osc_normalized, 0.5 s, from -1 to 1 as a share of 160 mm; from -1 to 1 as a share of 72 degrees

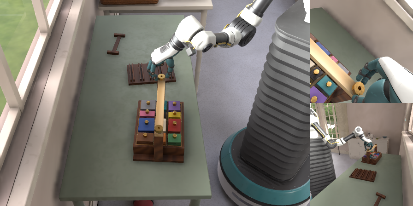R 536 -381 183, -1 -1 -100, 76 -65 0, 29, tips 15 24 124, 24 68 125, 6 69 125, -10 41 59, -22 40 54. Base. Camera 1320 266 1030, -54 -47 -70, -66 75 0

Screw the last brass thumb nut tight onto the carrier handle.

[-0.003, -0.001, -0.001, 0.004, -0.003, 0.795, 0.39, 0.000, 0.000, 0.000, 0.000, 0.000, 0.000, 0.000, 0.000, 0.000, 0.001, -0.004, 0.020, -0.001, -0.001, 0.008, 0.000, 0.000, 0.000]
